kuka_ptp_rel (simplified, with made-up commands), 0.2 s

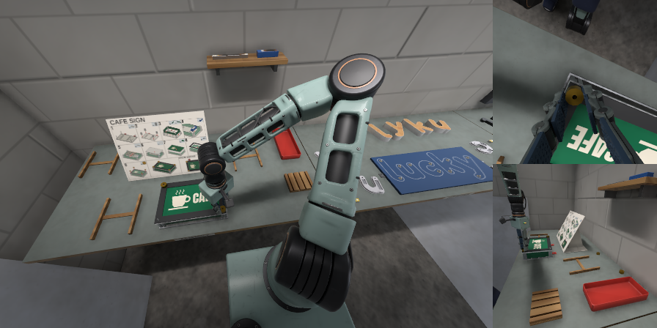R joints 34 57 83 139 -71 60 -122, 287 177 90, 0 2 -100, -64 77 2, 25. Torso joints 379. Base. Head -8 50. Camera -4 123 691, 63 -9 -77, -15 -99 0

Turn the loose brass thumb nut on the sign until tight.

PTP_REL {A1 -0.59, A2 -2.24, A3 -1.13, A4 0.12, A5 0.84, A6 -2.05, A7 11.13}
GRIP(0.0)
